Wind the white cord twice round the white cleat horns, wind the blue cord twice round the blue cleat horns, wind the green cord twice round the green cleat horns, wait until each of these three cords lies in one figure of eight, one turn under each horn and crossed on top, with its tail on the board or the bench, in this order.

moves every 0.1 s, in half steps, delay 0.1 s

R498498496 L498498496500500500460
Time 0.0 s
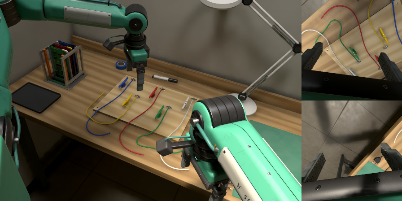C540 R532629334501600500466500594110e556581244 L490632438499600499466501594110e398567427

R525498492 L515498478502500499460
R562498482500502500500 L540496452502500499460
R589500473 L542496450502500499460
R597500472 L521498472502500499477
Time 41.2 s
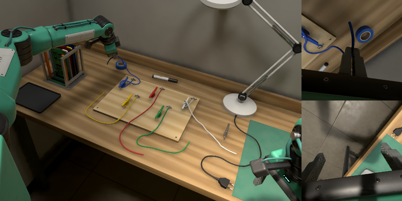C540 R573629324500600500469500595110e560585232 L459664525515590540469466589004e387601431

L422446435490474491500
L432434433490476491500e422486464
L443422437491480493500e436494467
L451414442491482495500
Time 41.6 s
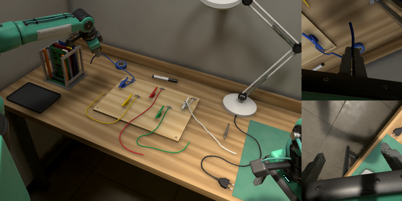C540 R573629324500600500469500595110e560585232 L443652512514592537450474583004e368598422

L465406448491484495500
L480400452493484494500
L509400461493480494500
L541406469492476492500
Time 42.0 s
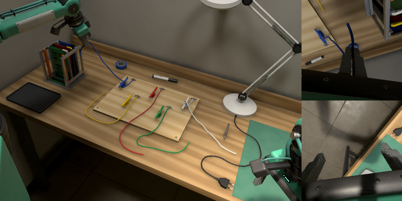C540 R573629324500600500469500595110e560585232 L436632502513593534438481576004e363596419

L574428479492472491500
L590442488493468490500
R496494491 L600454484495466489500
L605470481496466491500
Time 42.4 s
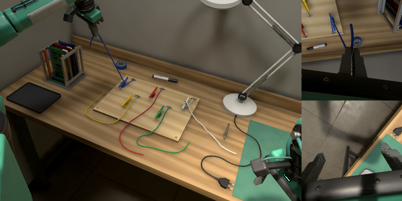C540 R574629324500600500469501595110e560585231 L454620499512594530422490562004e379598427

R498498494 L608482478496468491500
L611490470495470489500
L606500459493468490500
L601514450492468491500e575508518
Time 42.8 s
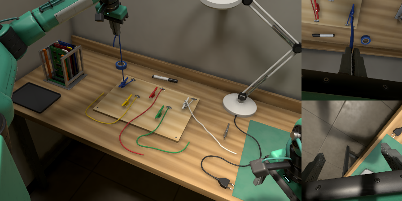C540 R573629324500600500469500595110e560585232 L477618494511595529409498541004e397600433

R497498497 L593524443492468491500e567506515
L589530438491468493500e561508511
L584540436491468493500
L579548436491468493500
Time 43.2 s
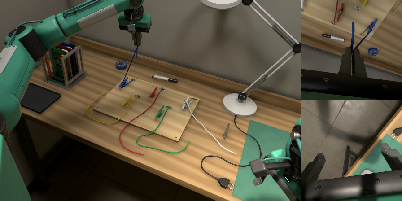C540 R573629324500600500469500595110e560585232 L497625482509596525402505517004e410602435

L568558436489466494500
L555568440487466495500
L532580447487466495500
L509590455487466495500
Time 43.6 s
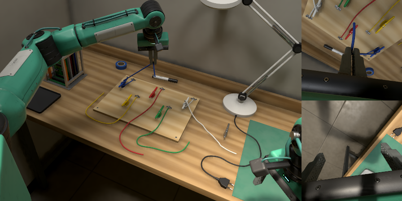C540 R573629324500600500469500595110e560585232 L510640469506598519401508491004e418607435

L482596464488466497500
L461596471488468498500
R499498498 L445590467489482500500
L435580460491498504500
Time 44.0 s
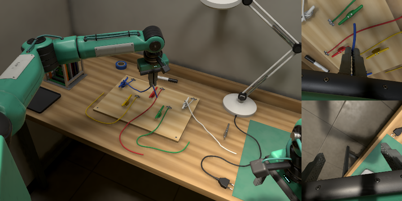C540 R573629324500600500469500595110e560585232 L506662462505599512406508466004e410610435

L435566454493516505500
L439558450493530505500
R498498496 L453562451493536505500
L469570457493534505500
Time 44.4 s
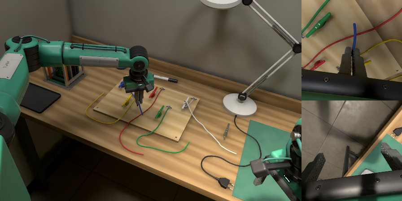C540 R573629324500600500469500595110e560585232 L492677452502600506402504480004e399608433

L487562469495526504500
L498548481496518502500
L502526488
L500506496500502500500
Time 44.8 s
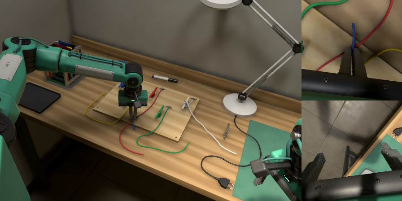C540 R574629324500600500469500595110e560585232 L490690447501600502400501497004e399611433

hold
hold
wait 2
L498496496500500500540
L498496496500500500540
